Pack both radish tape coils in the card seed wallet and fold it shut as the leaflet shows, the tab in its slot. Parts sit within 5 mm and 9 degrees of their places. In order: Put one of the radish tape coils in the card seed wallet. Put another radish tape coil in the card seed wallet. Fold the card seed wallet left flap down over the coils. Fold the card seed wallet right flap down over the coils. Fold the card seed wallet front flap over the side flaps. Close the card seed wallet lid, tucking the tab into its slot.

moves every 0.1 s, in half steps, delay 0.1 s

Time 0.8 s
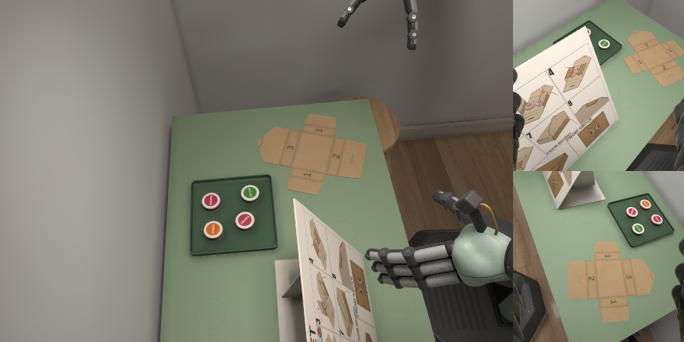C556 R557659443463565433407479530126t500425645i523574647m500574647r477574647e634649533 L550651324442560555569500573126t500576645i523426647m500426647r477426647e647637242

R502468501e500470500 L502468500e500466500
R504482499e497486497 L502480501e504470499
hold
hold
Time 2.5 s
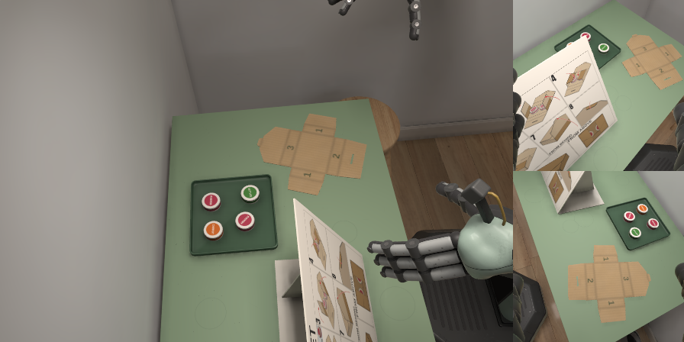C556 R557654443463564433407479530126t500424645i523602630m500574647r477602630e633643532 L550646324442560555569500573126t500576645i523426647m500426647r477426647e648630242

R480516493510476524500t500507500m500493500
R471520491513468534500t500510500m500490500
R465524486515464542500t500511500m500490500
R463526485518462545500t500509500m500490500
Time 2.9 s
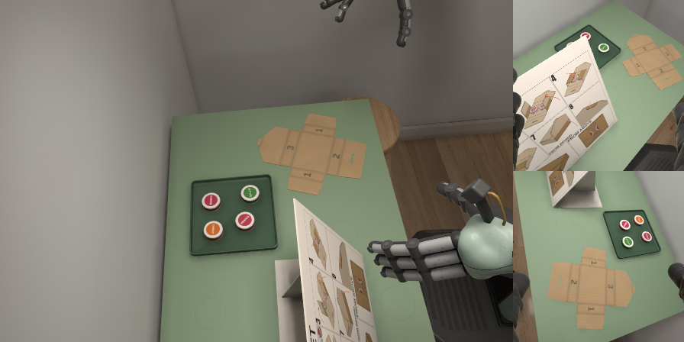C556 R552657441464562431409461512117t500431645i523602630m500566647r477602630e632643532 L550646324442560555569500573126t500576645i523426647m500426647r477426647e648630242

R463526483520460544500t500507499m500490499
R462528479520460544500t500506499m500489499
R461526477520462544500t500506500m500489500
R463526476522462546500t500507500m500489500
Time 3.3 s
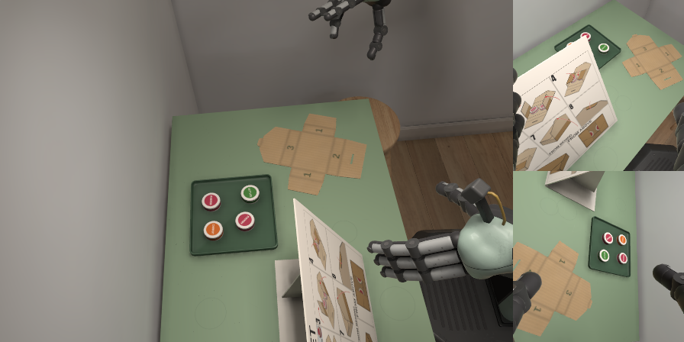C556 R543663437465559428428433480094t500441645i523602630m500553646r477602630e624650529 L550646324442560555569500573126t500576645i523426647m500426647r477426647e648630242

R462526475522462546500t500508500m500489500
R462526473522464546500t500509500m500489500
R464526472524464543500t500509500m500495500
R464526472526464545500t500509500m500495500
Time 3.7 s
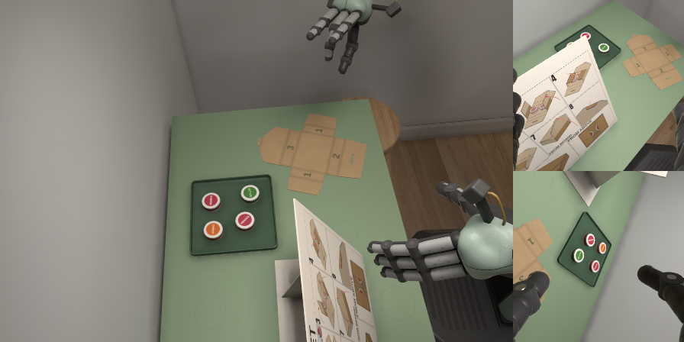C556 R535670431465559427464420453073t500449645i523602630m500540646r477602630e614656524 L550646324442560555569500573126t500576645i523426647m500426647r477426647e648630242

R464526472526464545500t500509500
R465526470526464543500t500509500
R465524470526464543500t500501499m500493499
R467524469527462542500t500511498i500498502m500479495r500498502
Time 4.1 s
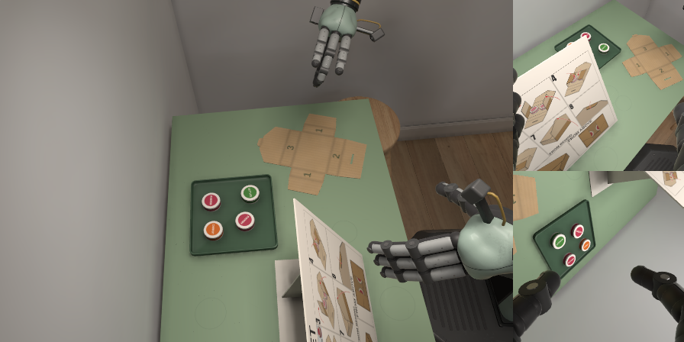C556 R526676425466561428506425434059t500459645i523602630m500535646r477602630e604660518 L550646324442560555569500573126t500576645i523426647m500426647r477426647e648630242

R467526469529462542500t500502500i500500499m500501501r500500499
R468526471529464542500t500502500
R470526471529464542500i500502498m500511502r500502498
R470524471529462540500i500502498r500502498
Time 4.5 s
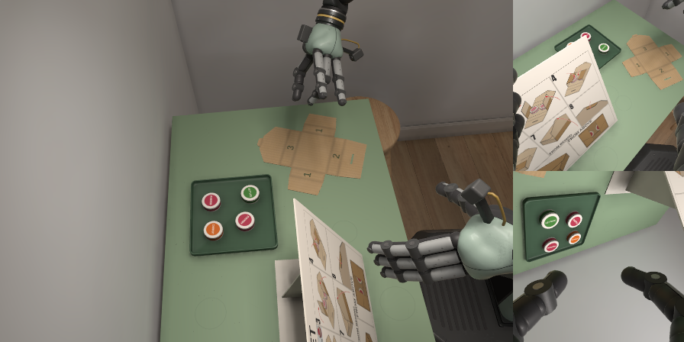C556 R519682418467564431547448429049t500463645i523600632m500530646r477600632e595661511 L550646324442560555569500573126t500576645i523426647m500426647r477426647e648630242

R470522471529462540500 L502498501
R470524471531462540500r500504496
R473524474532464537500r500504496
R473522474532462537500i500503498
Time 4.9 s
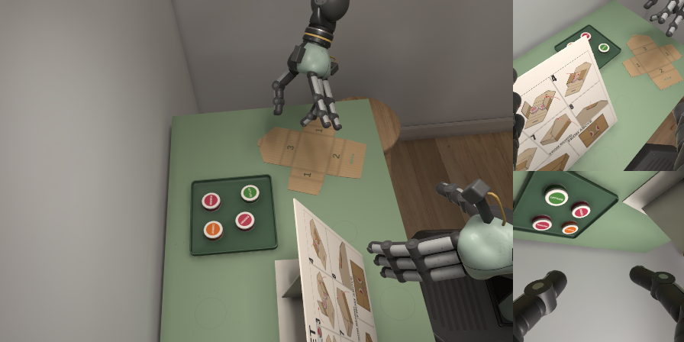C556 R512688411466569436578482440054t500463645i523598633m500535647r477599633e587660504 L550646324442560555569500573126t500576645i523426647m500426647r477426647e648630242

R473522474532460537500
R473522474532460537500i500504496
R471520476534462537500
R474520480534462535500i500502498
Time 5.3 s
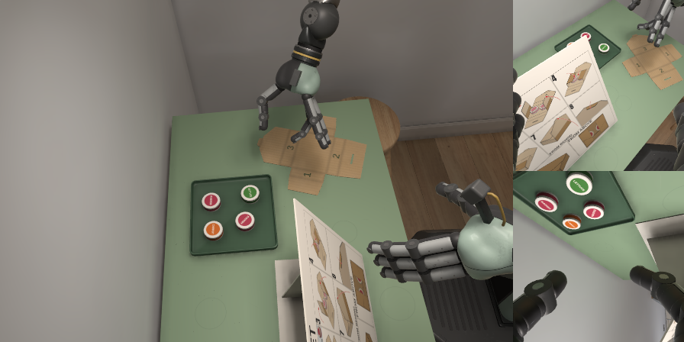C556 R505694405464573442592518466054t500463645i523601631m500535647r477599633e580658497 L550646324442560555569500573126t500576645i523426647m500426647r477426647e648630242

R474520480535460532500
R475518482535462532500
R475518482535460532500
R475518484537460530500
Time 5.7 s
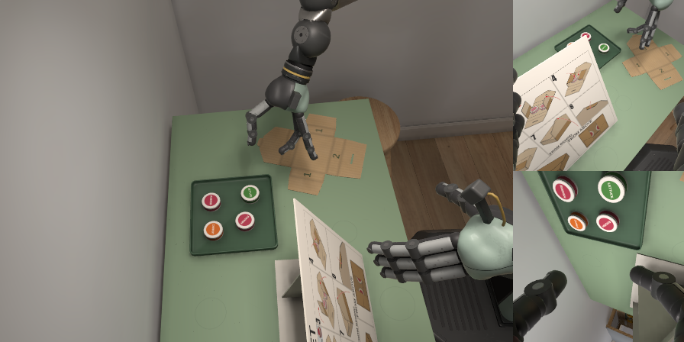C556 R499699400461578451589546503054t500463645i523603629m500535647r477599633e574655490 L550646324442560555569500573126t500576645i523426647m500426647r477426647e648630242

R475514484539462531500
R476514486539462529500
R474512488538460527500
R474510488538460527500
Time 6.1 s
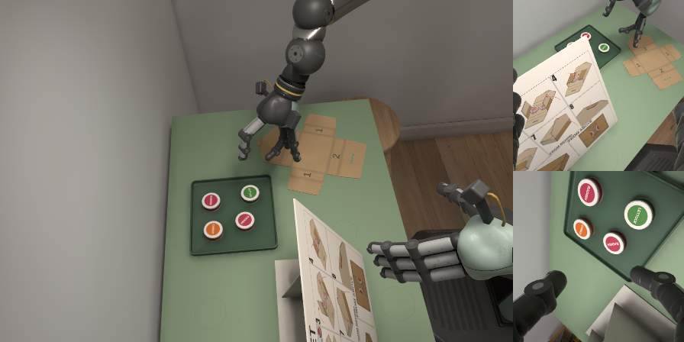C556 R493703397457581460570558542054t500463645i523603629m500535647r477599633e570650483 L550646324442560555569500573126t500576645i523426647m500426647r477426647e648630242

R474510488540460527500
R475510490540460527500
R477506489540462527500
R477504489541462524500
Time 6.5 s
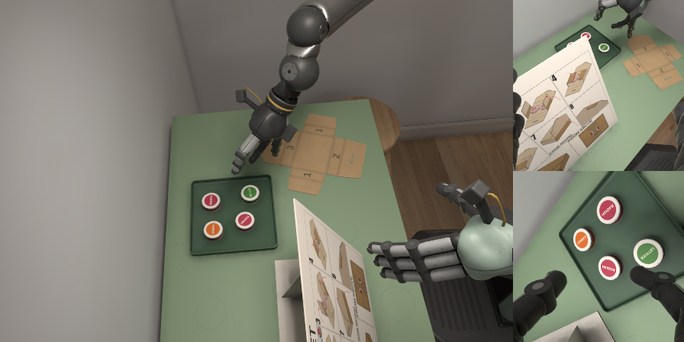C556 R486706394451582470539552576054t500463645i523603629m500535647r477599633e566645476 L550646324442560555569500573126t500576645i523426647m500426647r477426647e648630242

R475502490543462524500
R475502490543462524500
R477500489543462522500
R477500489542464520500
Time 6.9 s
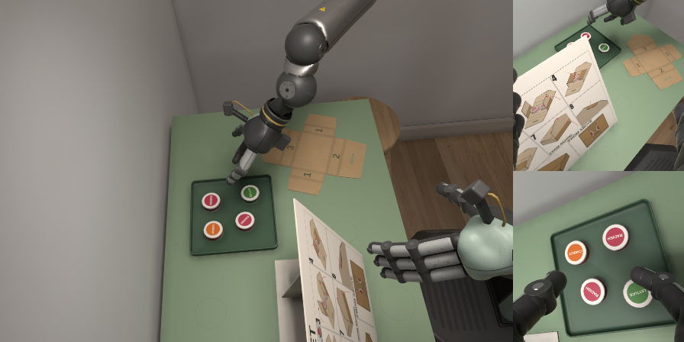C556 R480707391443580480505528596054t500463645i523603629m500535647r477599633e563640468 L550646324442560555569500573126t500576645i523426647m500426647r477426647e648630242

R480504493536470518500
R486510495528476513500
R493512498517486510500
R496514501508494506500
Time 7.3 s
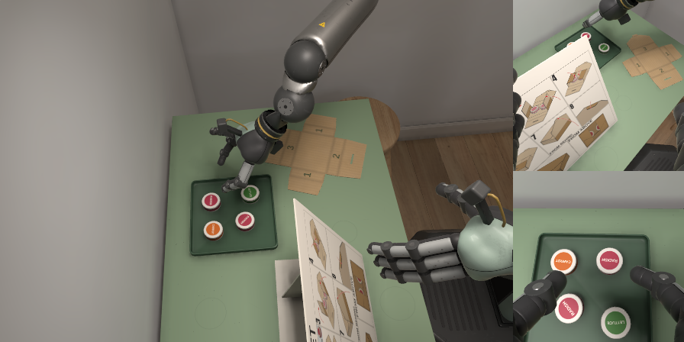C556 R475708389437576487480500598054t500463645i523603629m500535647r477599633e561636461 L550646324442560555569500573126t500576645i523426647m500426647r477426647e648630242

R500510502502498501500
hold
hold
hold
hold
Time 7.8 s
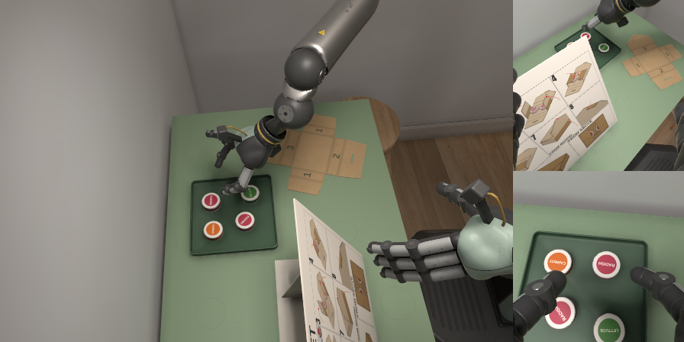C556 R474711389435575488477496597054t500463645i523603629m500535647r477599633e561637460 L550646324442560555569500573126t500576645i523426647m500426647r477426647e648630242

hold
R505496503
hold
R503496503
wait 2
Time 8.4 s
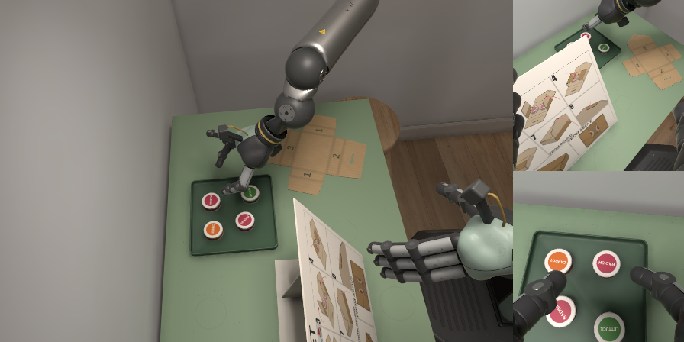C556 R475710389435575488477496597054t500463645i523603629m500535647r477599633e561637460 L550646324442560555569500573126t500576645i523426647m500426647r477426647e648630242

R500504502
R497514505
R493526506
R489536507
R486544508
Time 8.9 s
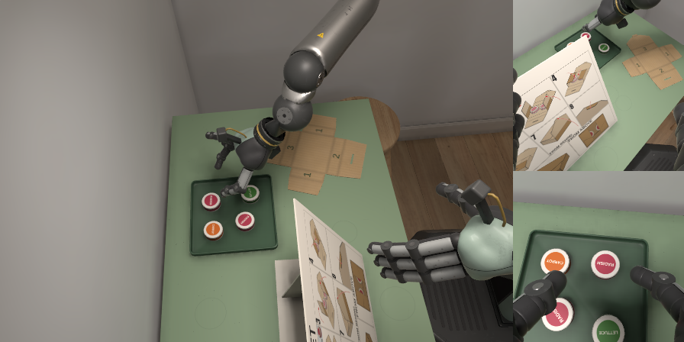C556 R474714390435575488477496597054t500463645i523603629m500535647r477599633e561638460 L550646324442560555569500573126t500576645i523426647m500426647r477426647e648630242

R486548508
R486546508
R489540507
R493528506
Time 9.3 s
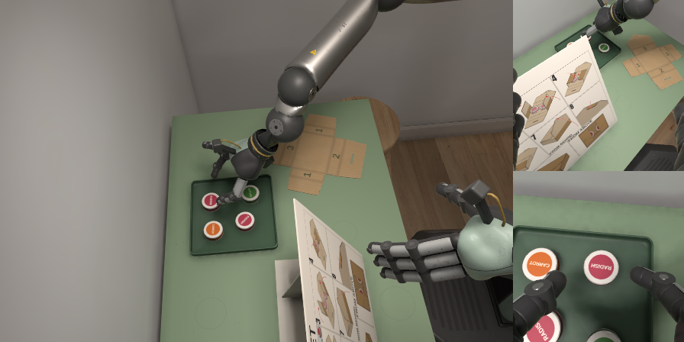C556 R470724391435575488477496597054t500463645i523603629m500535647r477599633e561644457 L550646324442560555569500573126t500576645i523426647m500426647r477426647e648630242

R495516505
R499508502
hold
hold
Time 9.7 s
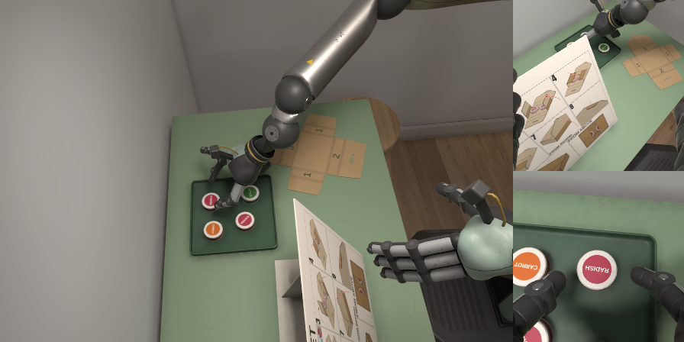C556 R468729391435575488477496597054t500463645i523603629m500535647r477599633e561646455 L550646324442560555569500573126t500576645i523426647m500426647r477426647e648630242

hold
R498502500
R492508500
R489518499
R490524501
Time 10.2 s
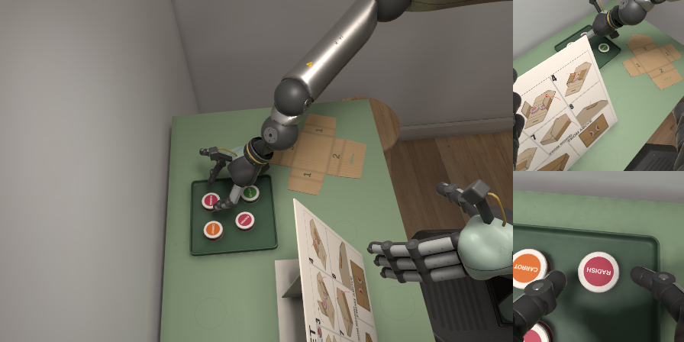C556 R467730391435575488477496597054t500463645i523603629m500535647r477599633e561647454 L550646324442560555569500573126t500576645i523426647m500426647r477426647e648630242

R494524500
R498522500
R500514502
R502508501
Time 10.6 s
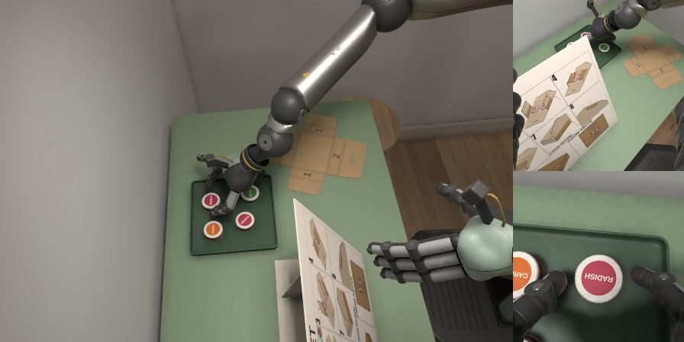C556 R465736390435575488477496597054t500463645i523603629m500535647r477599633e562650450 L550646324442560555569500573126t500576645i523426647m500426647r477426647e648630242

R502504501
hold
hold
Rt500501500m500498500
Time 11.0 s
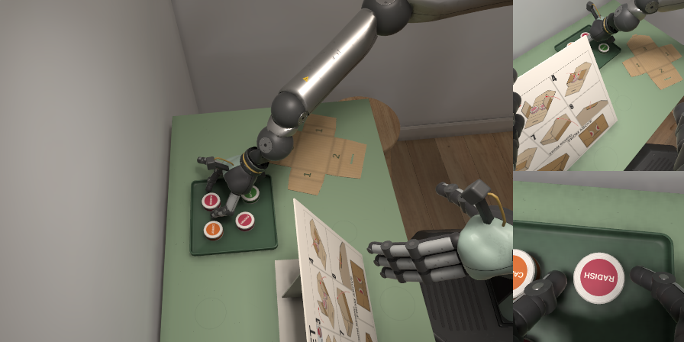C556 R465737390435575488477496597054t500463645i523603629m500535647r477599633e562652449 L550646324442560555569500573126t500576645i523426647m500426647r477426647e648630242

Rt500505500m500495500
Rt500508500
Rt500505500m500495500
Rt500505500m500495500
Rt500505500m500495500
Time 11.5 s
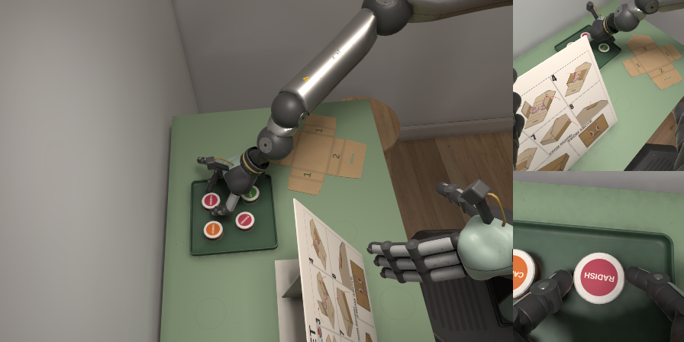C556 R465737390435575488477496597043t500469645i523603629m500529647r477599633e562651449 L550646324442560555569500573126t500576645i523426647m500426647r477426647e648630242

Rt500504500i500498502m500495499r500503497
Rt500504499i500495504m500493498r500499500
Rt500505499i500494505m500492498r500498502
Ri500494505r500498501
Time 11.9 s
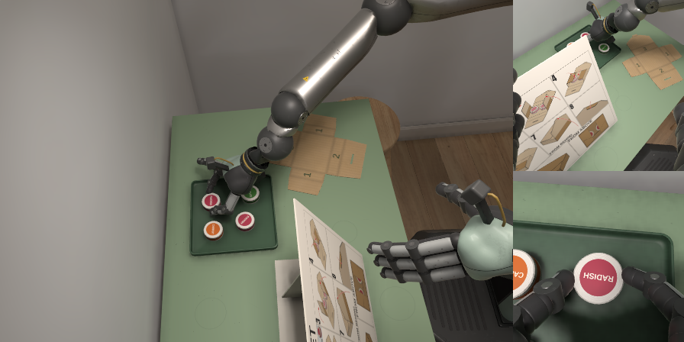C556 R465737390435575488477496597038t500471645i523600632m500527646r477596635e562651449 L550646324442560555569500573126t500576645i523426647m500426647r477426647e648630242

Ri500494505r500499500
Ri500493505
Ri500494504r500502499
R503496503
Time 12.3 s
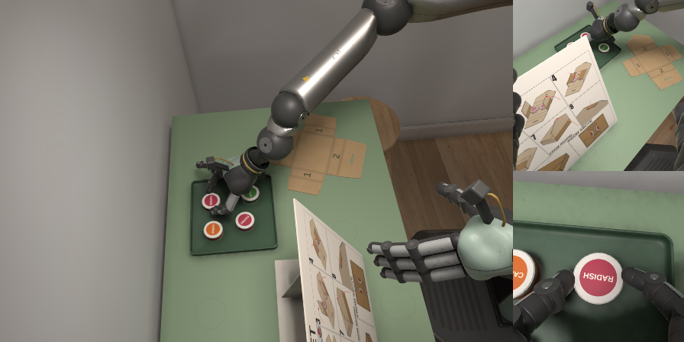C556 R465737390435575488477496597038t500471645i523592638m500527646r477590639e562651449 L550646324442560555569500573126t500576645i523426647m500426647r477426647e648630242

R503486503i500496502r500503498
R503474503
R507460504
R517448508
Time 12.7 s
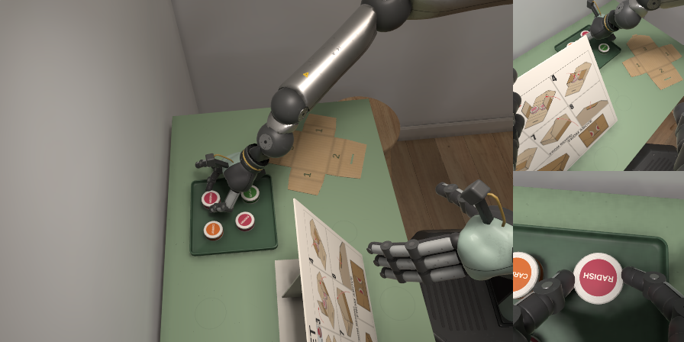C556 R465734391435575488477496597038t500471645i523587640m500527646r477594637e561650450 L550646324442560555569500573126t500576645i523426647m500426647r477426647e648630242

R538446521
R562454534
R588468545498498500500
R605482554
